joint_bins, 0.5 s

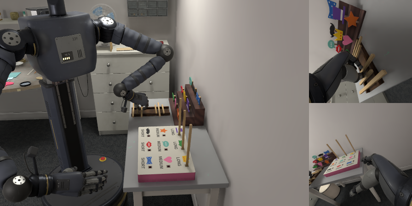R joints 42 44 -55 59 141 -65 -33, 545 -211 126, -39 80 -46, 88 47 8, 96, tips 15 -12 123, 21 106 124, 4 106 125, -13 107 122, -28 104 102. L joints 61 45 -131 128 39 -112 142, 205 331 28, -43 39 -82, -67 -74 0, 2, tips 15 -34 125, 16 -60 126, 6 -44 74, -10 -40 66, -21 -39 60. Torso joints 676. Base. Camera 1164 -497 719, -64 62 -46, 70 71 -1

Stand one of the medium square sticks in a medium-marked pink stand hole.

128 128 128 128 128 128 128 255 128 128 128 128 128 128 128 128 128 128 128 128 128 128 128 127 128 128 127 127 129 128 0 128 123 128 128 132 128 128 128 128 128 128 128 128 128 128 128 128 128 128
